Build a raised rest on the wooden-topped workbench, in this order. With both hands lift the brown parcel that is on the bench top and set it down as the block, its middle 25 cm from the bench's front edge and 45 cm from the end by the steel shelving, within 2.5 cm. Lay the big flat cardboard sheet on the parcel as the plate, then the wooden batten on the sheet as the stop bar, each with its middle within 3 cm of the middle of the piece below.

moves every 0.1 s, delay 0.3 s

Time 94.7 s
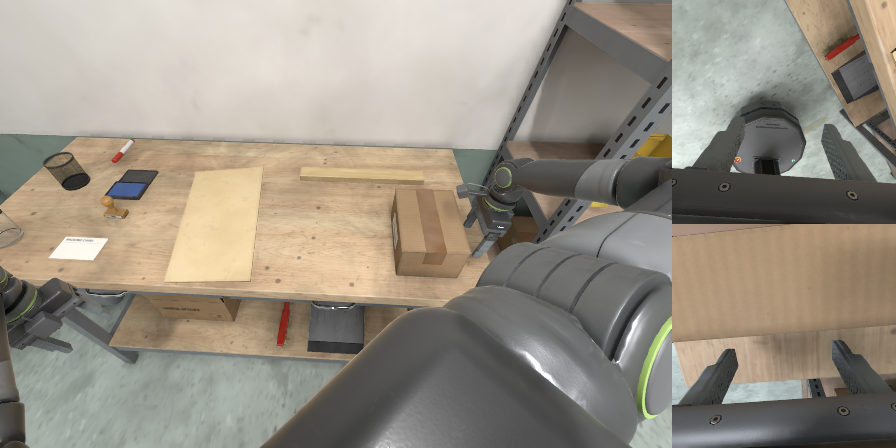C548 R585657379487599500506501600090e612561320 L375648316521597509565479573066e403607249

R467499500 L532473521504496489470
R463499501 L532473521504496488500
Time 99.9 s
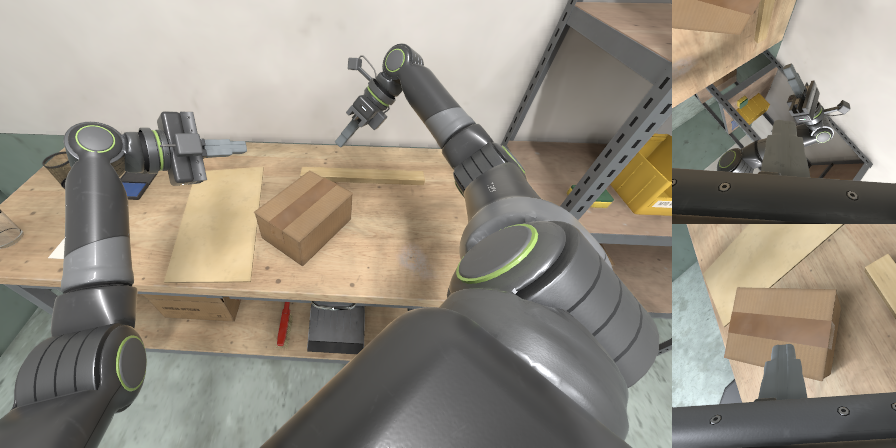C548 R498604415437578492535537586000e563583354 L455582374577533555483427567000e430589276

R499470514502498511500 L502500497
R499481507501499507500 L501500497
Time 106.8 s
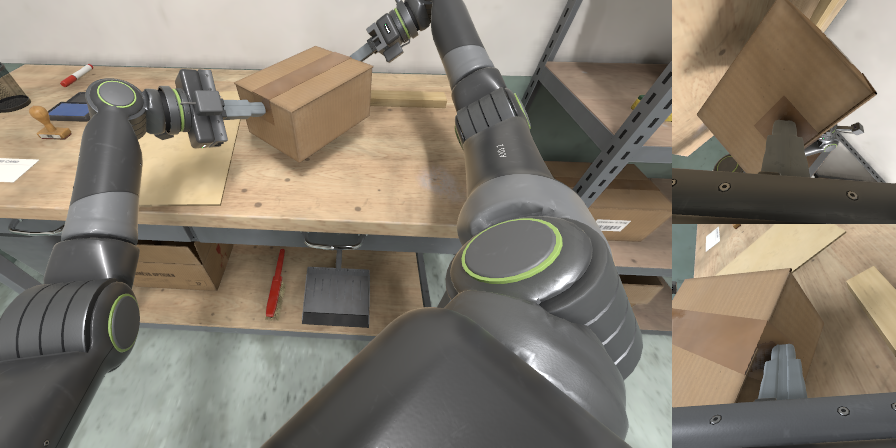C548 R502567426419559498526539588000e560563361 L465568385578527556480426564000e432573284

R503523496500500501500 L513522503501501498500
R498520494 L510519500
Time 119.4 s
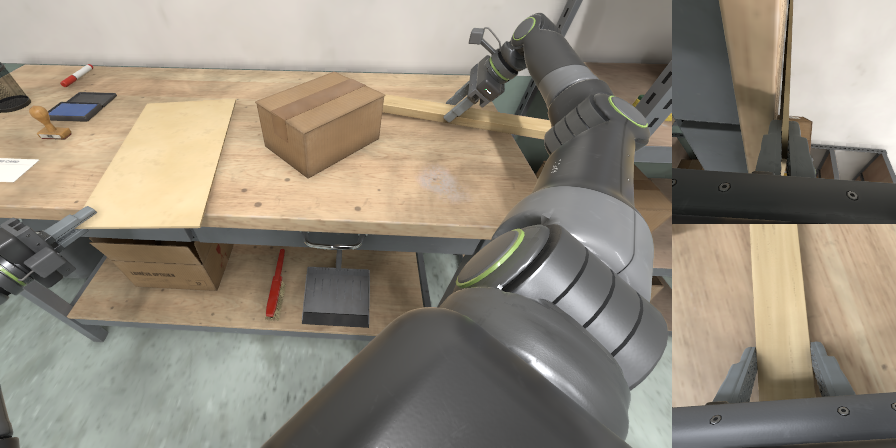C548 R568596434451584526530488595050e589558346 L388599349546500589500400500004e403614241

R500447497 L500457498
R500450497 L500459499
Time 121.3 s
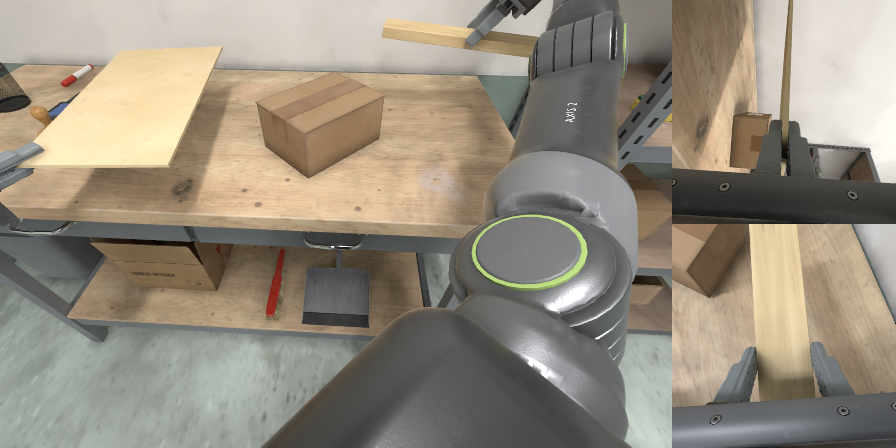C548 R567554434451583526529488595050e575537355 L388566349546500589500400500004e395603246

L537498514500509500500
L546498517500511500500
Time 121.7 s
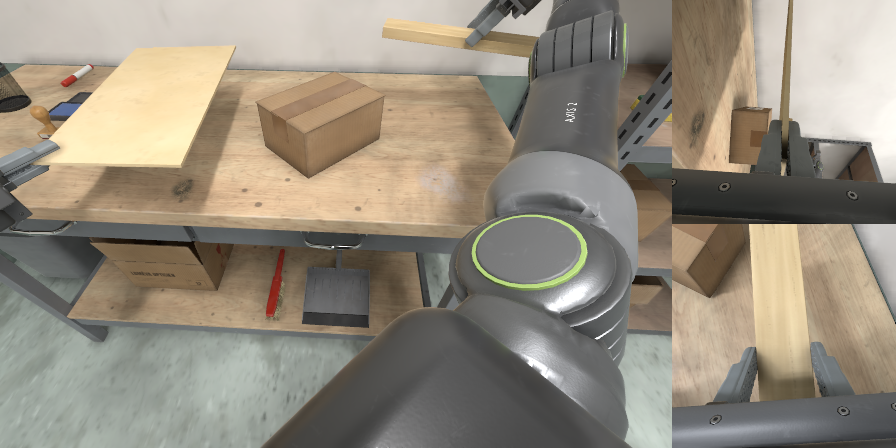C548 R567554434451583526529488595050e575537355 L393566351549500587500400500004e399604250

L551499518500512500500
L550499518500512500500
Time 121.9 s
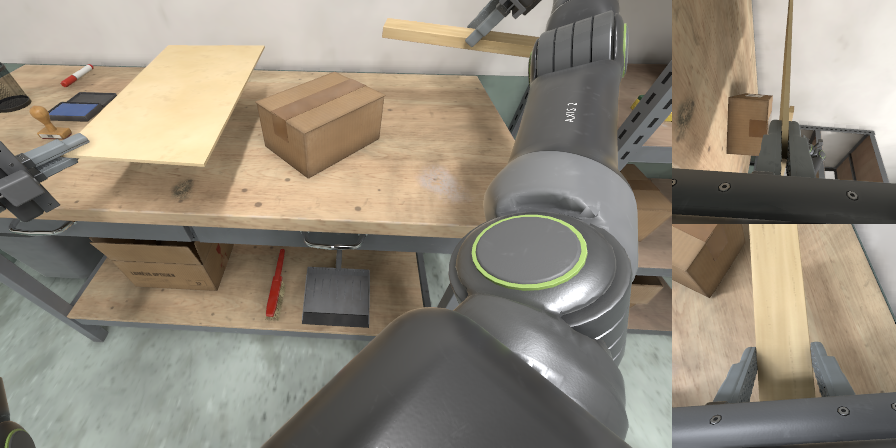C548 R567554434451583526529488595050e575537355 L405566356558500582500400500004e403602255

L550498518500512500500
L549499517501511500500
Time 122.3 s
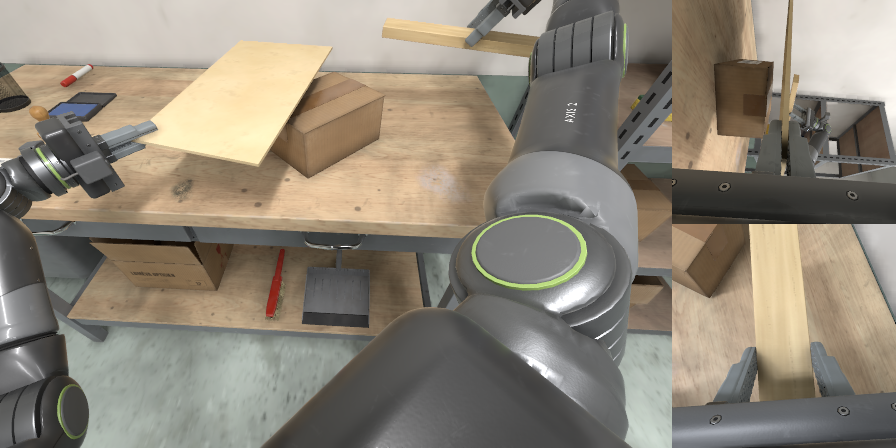C548 R567554434451583526529488595050e574537355 L427566365572500569500400500004e414598266

L527509508500506500500
L515511503500503500500
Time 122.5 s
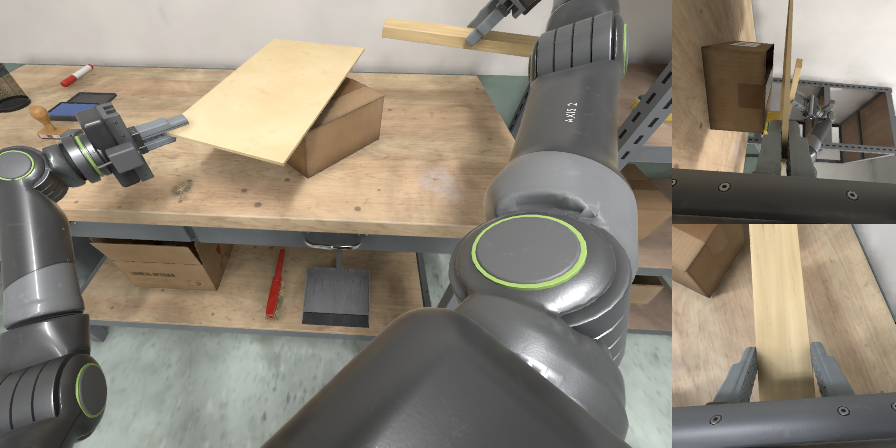C548 R567554434451583526529488595050e574537355 L439566369578500562500400499004e419594271

L506511500
L501508498
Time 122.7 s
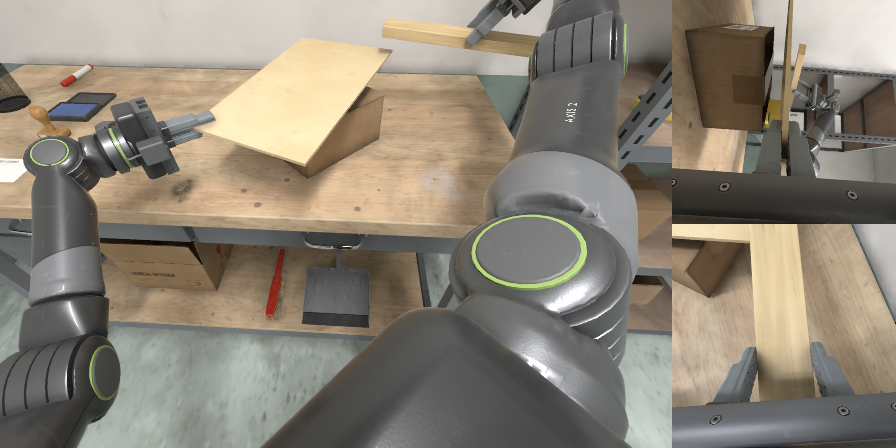C548 R567554434451583526529488595050e574537355 L446566372582500558500400499004e423589274

L500504498500500499528
L500501498
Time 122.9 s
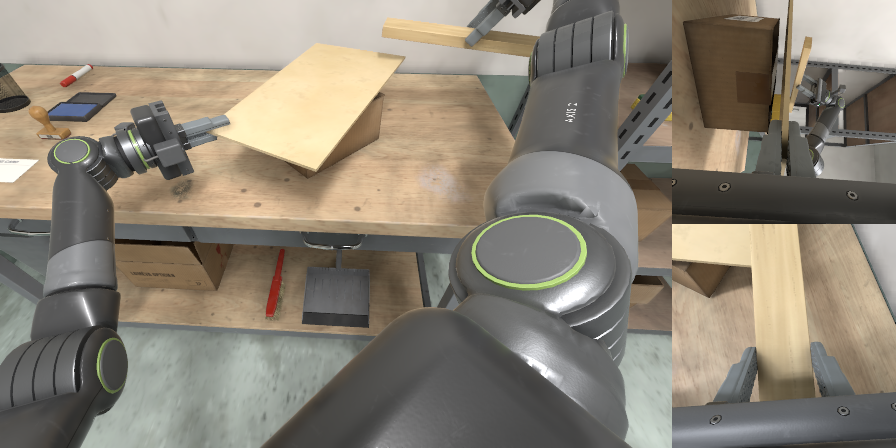C548 R567554434451583526529488595050e574537355 L451570374584500554500400500004e424589275

hold
hold
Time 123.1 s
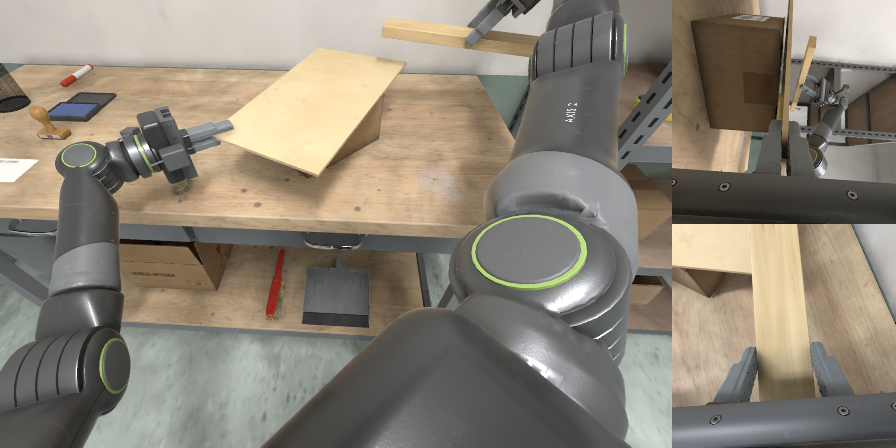C548 R567554434451583526529488595050e574537355 L452572374584500554500400500004e425589275

hold
hold
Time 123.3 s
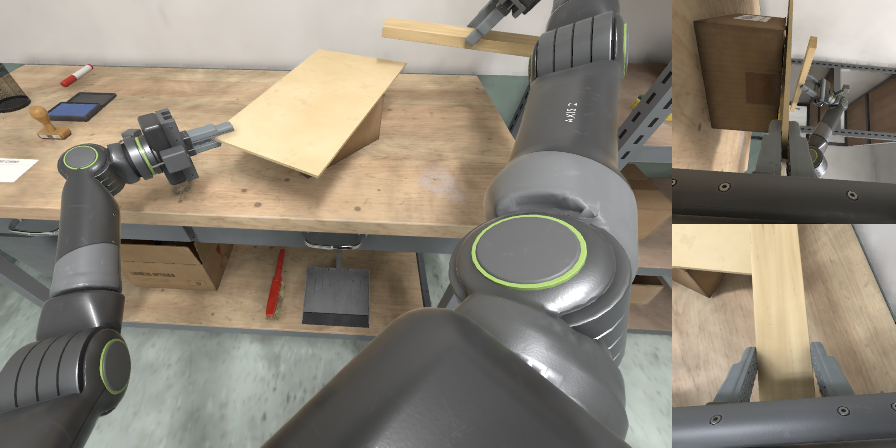C548 R567554434451583526529488595050e574537355 L452572374584500554500400500004e425589275

hold
hold
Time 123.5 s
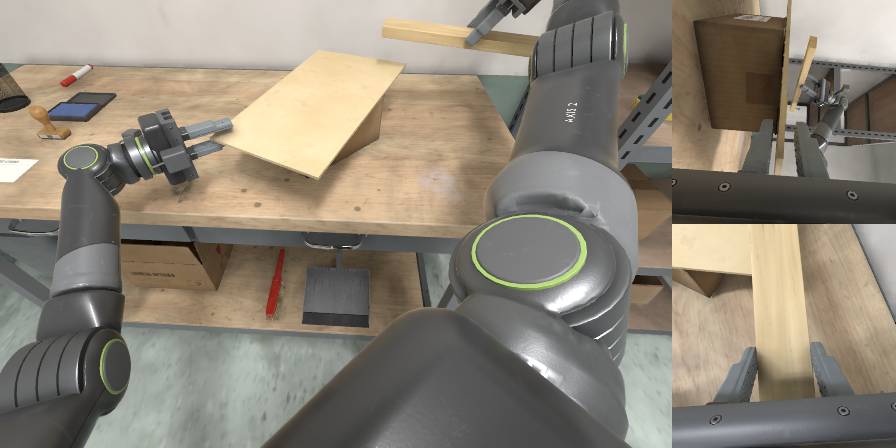C548 R567554434451583526529488595050e574537355 L452572374584500554500400500027e425589275

R492499495 L497499496
R484499494 L493499493
R473501492500499500500 L488499489
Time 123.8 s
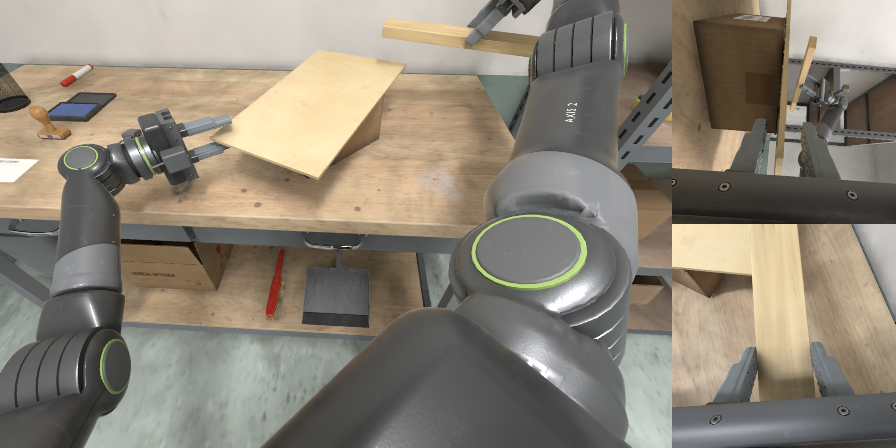C548 R567554434451583526529488595050e574537355 L452572374584500554500400500032e425589275

R462501489500498500500 L483499486
R454502487500497500500 L478498484
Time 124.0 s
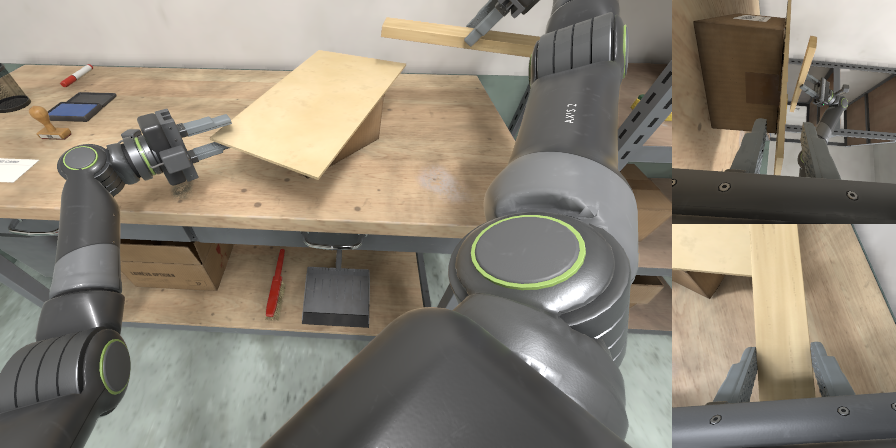C548 R567554434451583526529488595050e575538355 L451572374584500554500400500032e425589275

R450503485500497500500 L475496482
R449503484500497501500 L475495482
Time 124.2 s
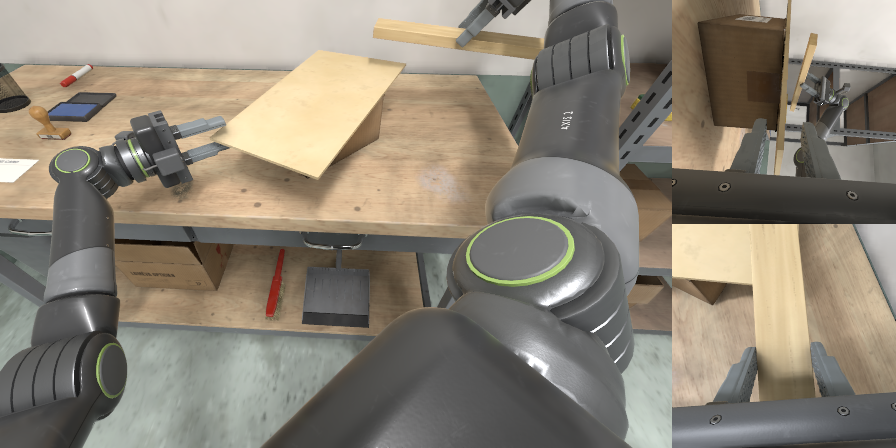C548 R560554433451584526529488595050e577542354 L448572372584500554500400500032e423591274

R449503484500496501500 L476495482
R450503483501496500500 L481494485
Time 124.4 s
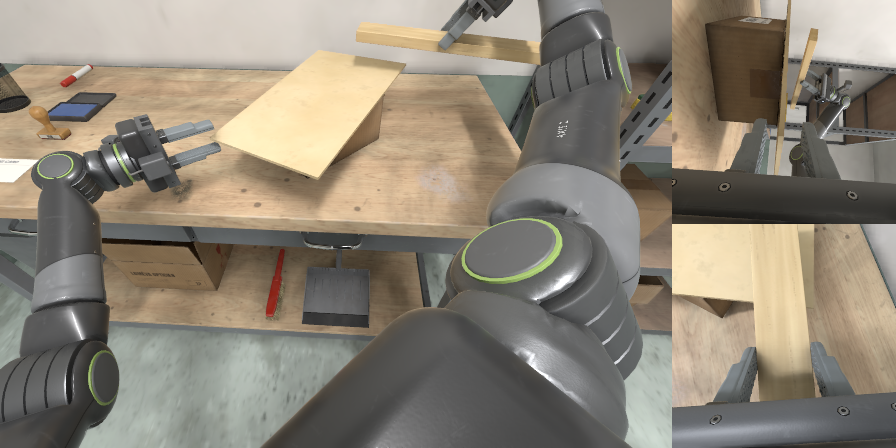C548 R550555431451584525527488595050e579545353 L444572369584500554500400500032e421592272

R450503482501497500500 L487495490
R451503482500497501500 L494497494
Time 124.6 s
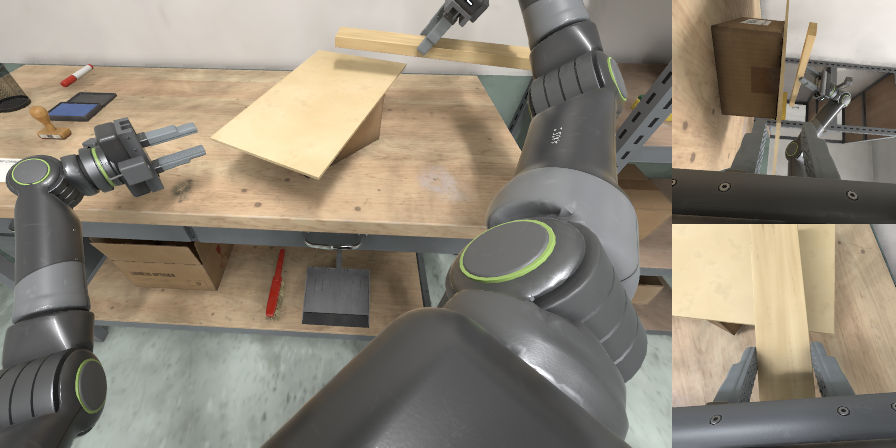C548 R539556428451584524525488596050e579548353 L438572366584500554500400500032e417593270

R451503482500496501500 L498498497
R450503482500496500500
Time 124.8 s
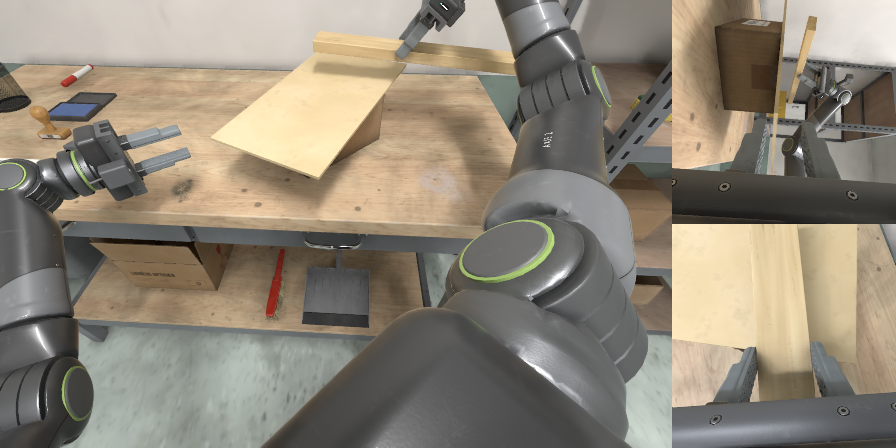C548 R528557424450584522522487597050e577552355 L433571363584500554500400500032e414594268

R450504483500497500500
R452504484500497500500
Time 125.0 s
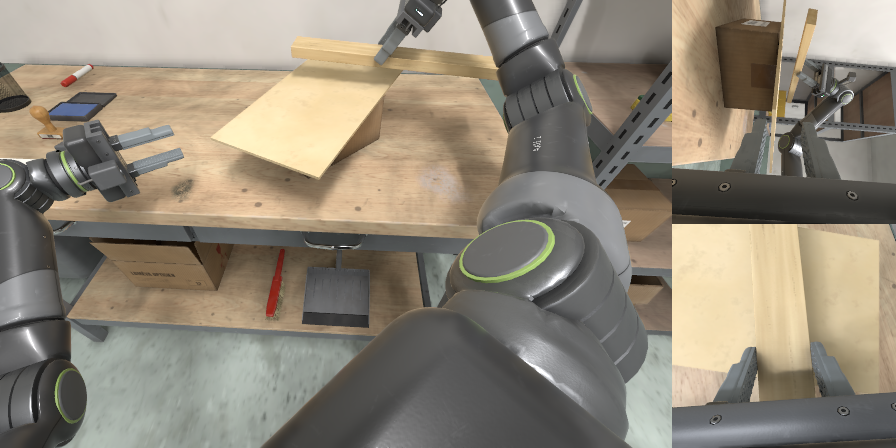C548 R517558421449584522521487597050e573555357 L432570362584500554500400500032e413594268

R456506484500497500500
R464508487500497501500
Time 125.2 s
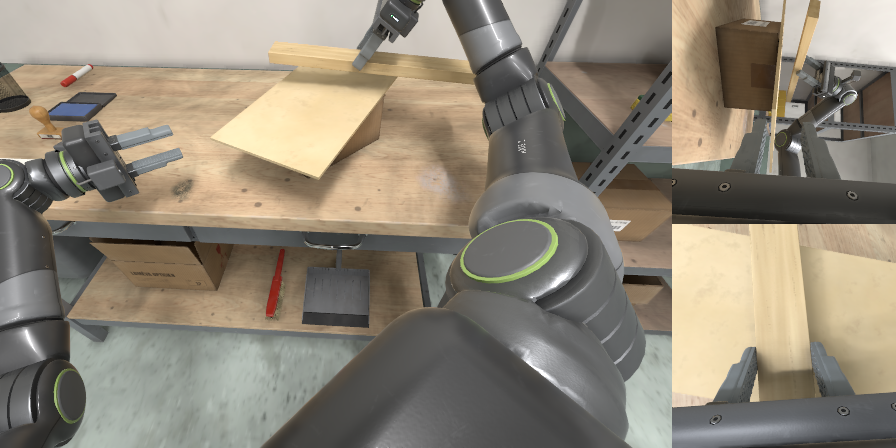C548 R506559417449584520518488598050e566559359 L432570362584500554500400500032e413594268

R474511491
R487512495
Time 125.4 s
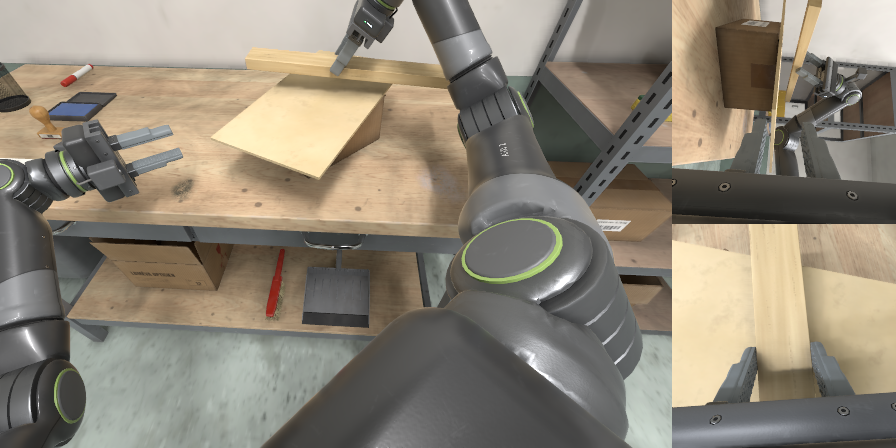C548 R495561414449584519516488598050e558563361 L432570362584500554500400500032e413594268

R495512497
R499507498
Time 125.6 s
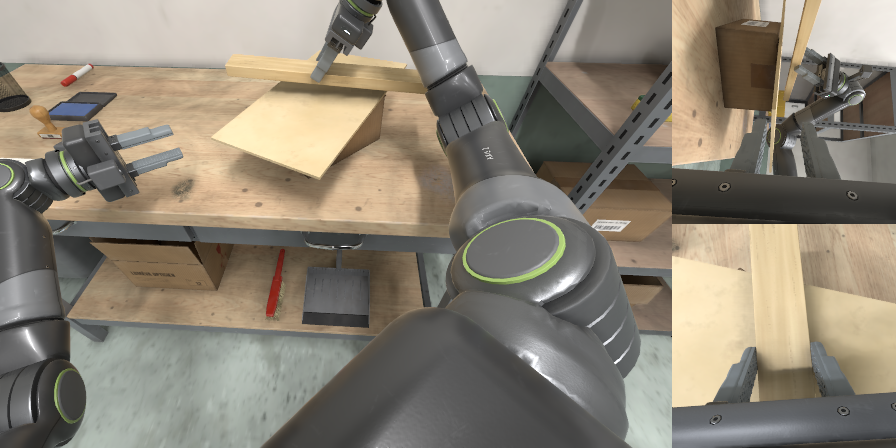C548 R486563411448584517514488598050e552566362 L432570362584500554499400500032e414594268

R500504498501500499530
hold
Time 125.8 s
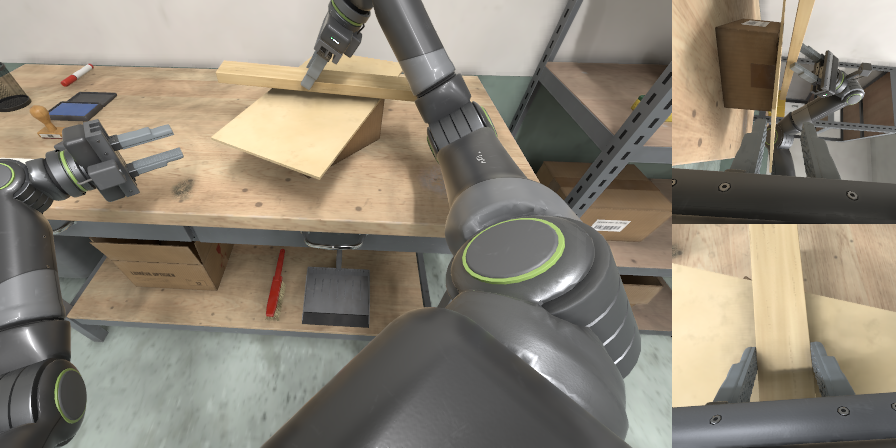C548 R483566410447583517513488598050e550569362 L432570362584500554500400500032e414594268

R500500498
hold
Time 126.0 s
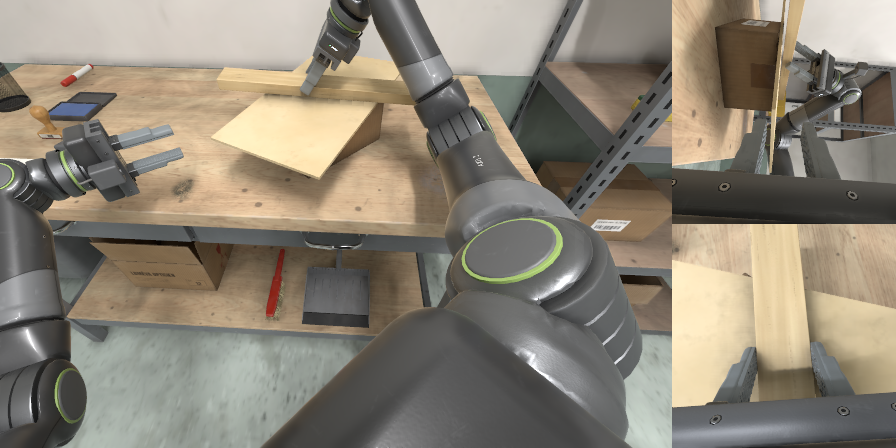C548 R482568410448583517513488598050e550571362 L432570362584500554500400500032e413594268

hold
hold
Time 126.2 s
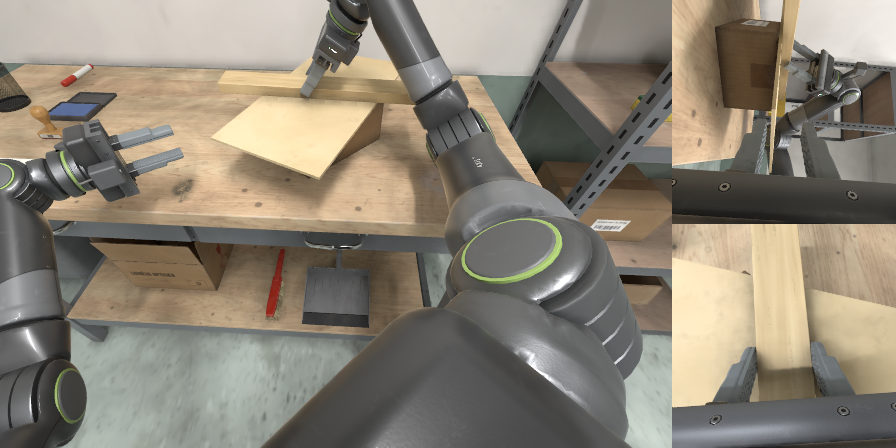C548 R482569410448584518513487598050e550571362 L432570362584500554500400500032e414594268

hold
hold
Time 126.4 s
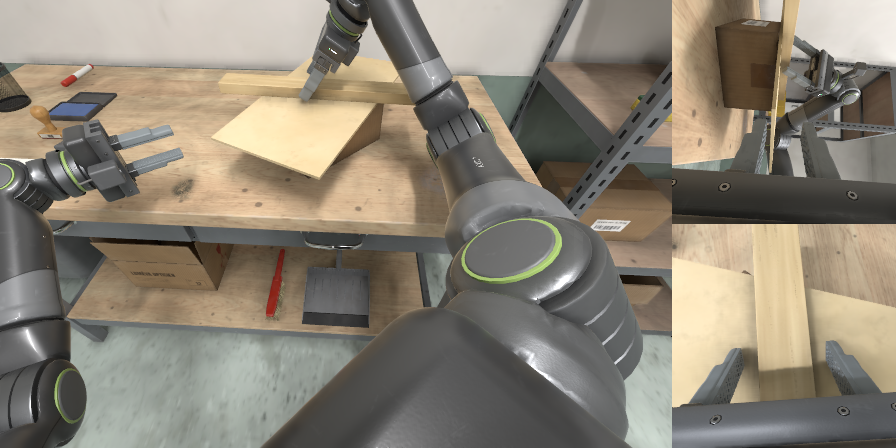C548 R482569410448584518513487598080e550571362 L432570362584500554500400500032e414594268

hold
hold
R501499500
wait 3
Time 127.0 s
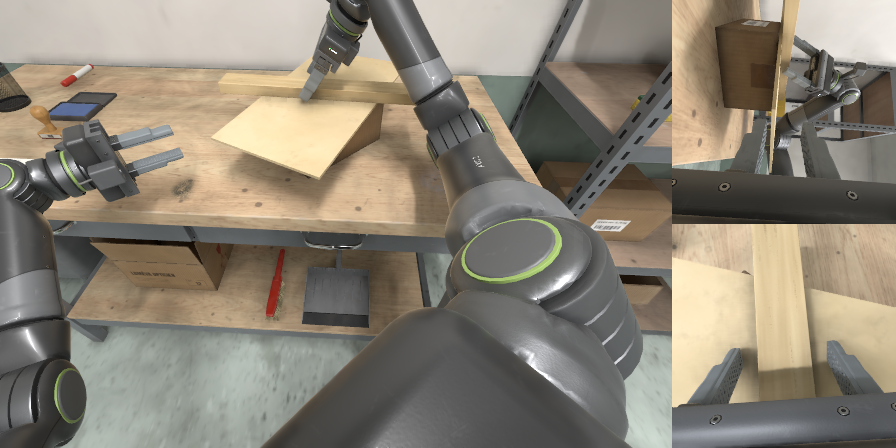C548 R482569411448584518513487598080e550571362 L432570362584500554500400500032e414594268

R501495498
R502491497
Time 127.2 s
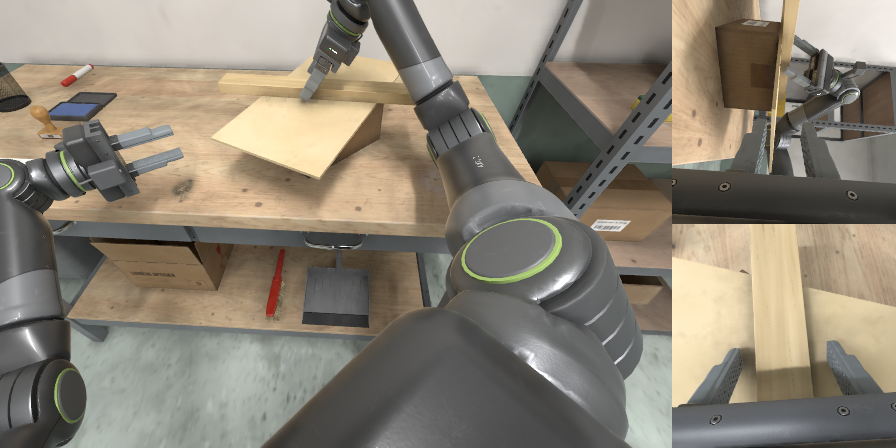C548 R483569411448584518513487598080e550571362 L432570362584500554500400500032e413594268

R504485496
R506480496500500501500
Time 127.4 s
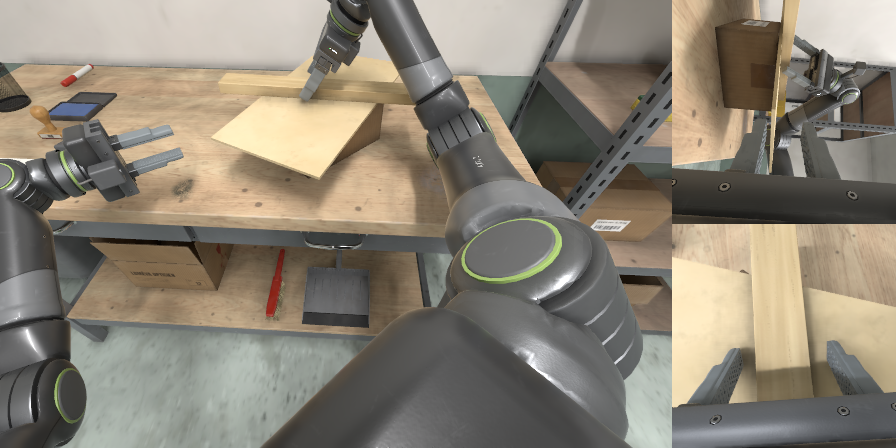C548 R483569411448584518513487598080e550571362 L432570362584500554500400500032e413594268

R509473496500499503500
R510467495500499505500
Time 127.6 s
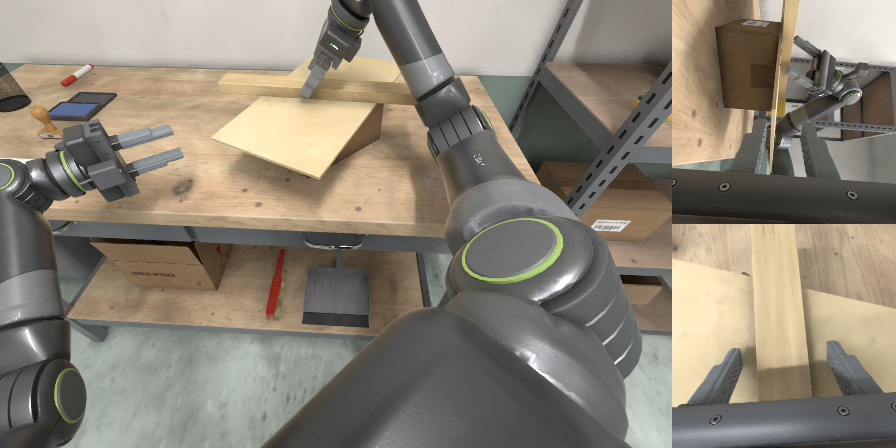C548 R483567411448584518513487598080e550570362 L432570362584500554500400500032e414594268

R511466494501499506500
R510468494501499507500
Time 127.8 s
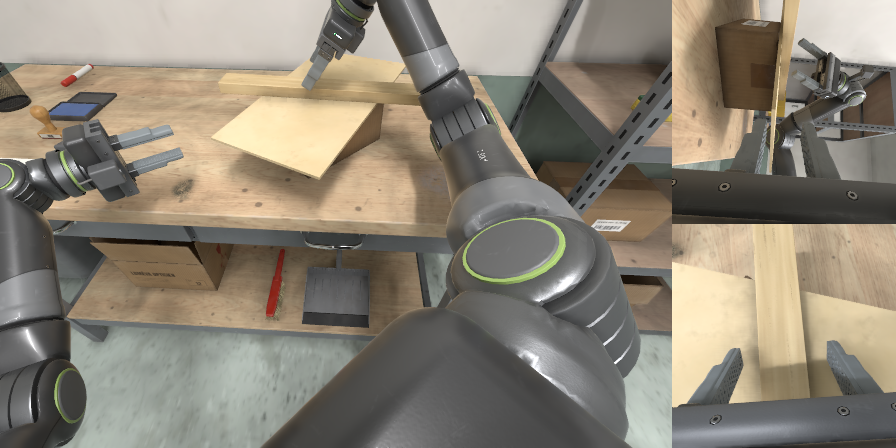C548 R485562410447583518513488598080e551567362 L432570362584500554500400500032e414594268

R508475495501499507500
R506483496501500505500
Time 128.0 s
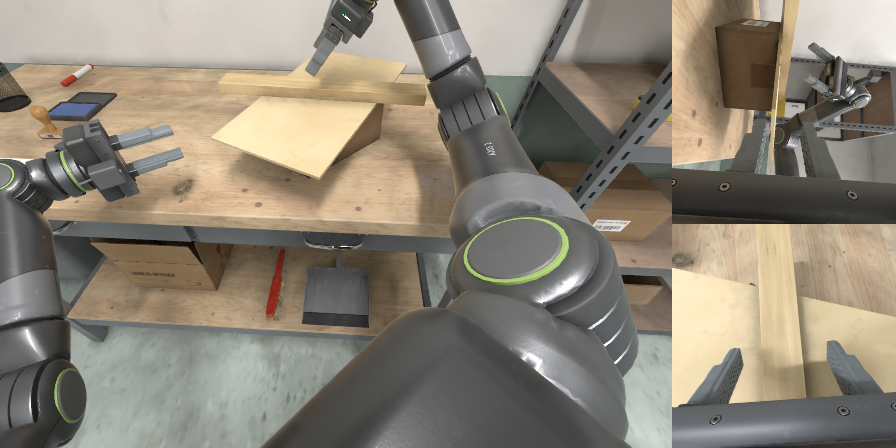C548 R487556410444581517513488598080e553563363 L432570362584500554500400500032e414594268

R503491497
hold
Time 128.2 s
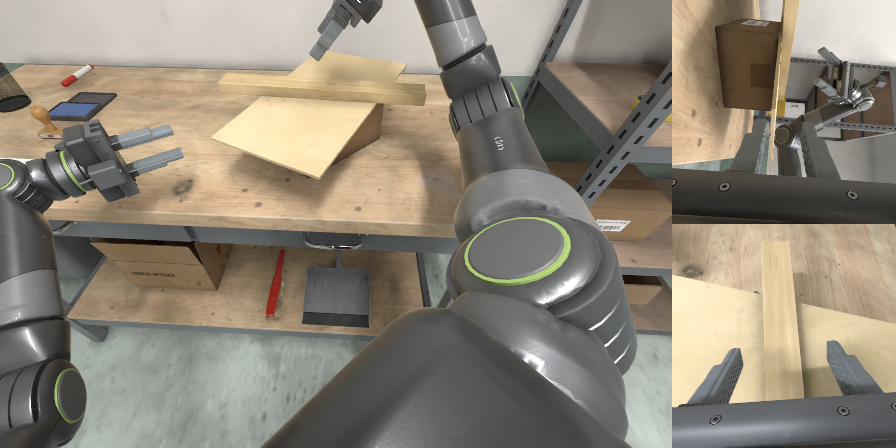C548 R489548408439577517513488598080e556559363 L432570362584500554500400500032e413594268

hold
hold
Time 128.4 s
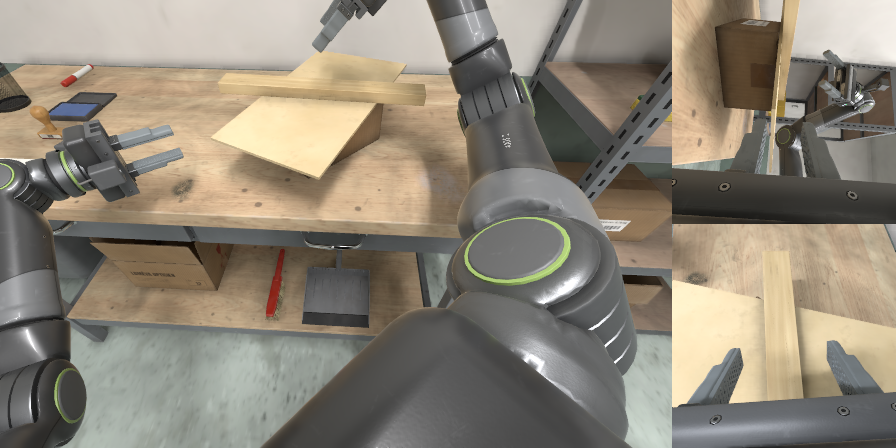C548 R490545408437575518513488598080e559557362 L432570362584500554500400500032e413594268

hold
hold
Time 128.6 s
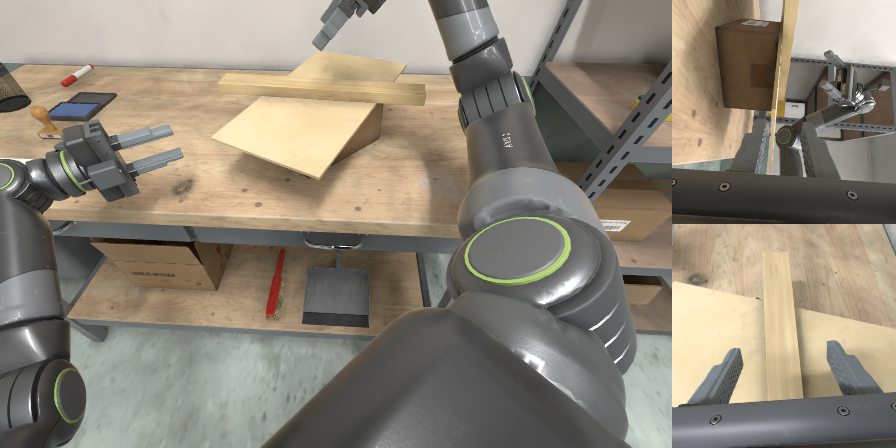C548 R490545408437575518513488598080e559557362 L432570362584500554500400500032e413594268

hold
hold
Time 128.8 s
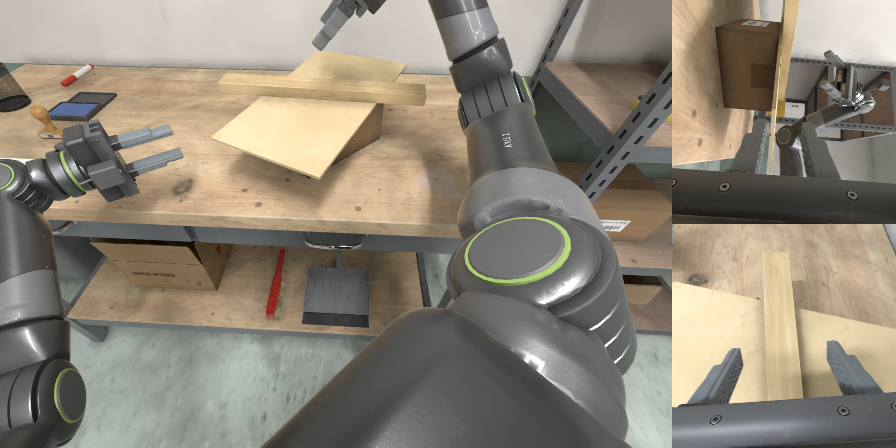C548 R490545408437575518513488598080e559557362 L432570362584500554500400500032e413594268

hold
hold
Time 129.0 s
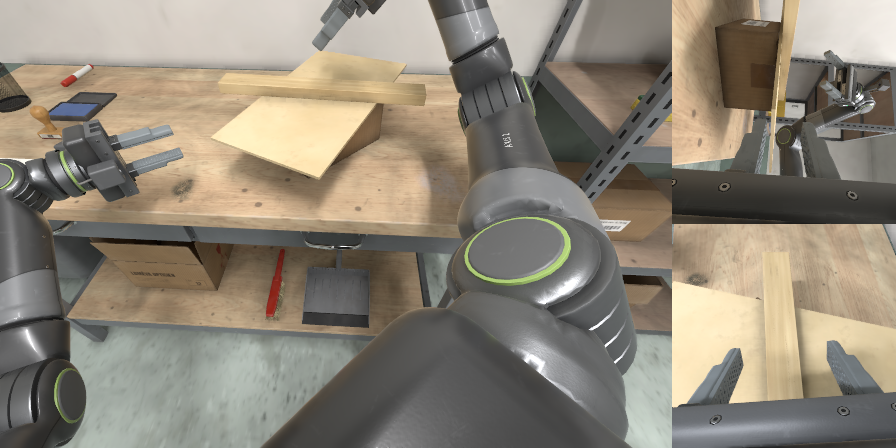C548 R490545408437575518513488598080e559557362 L432570362584500554500400500032e413594268

hold
hold
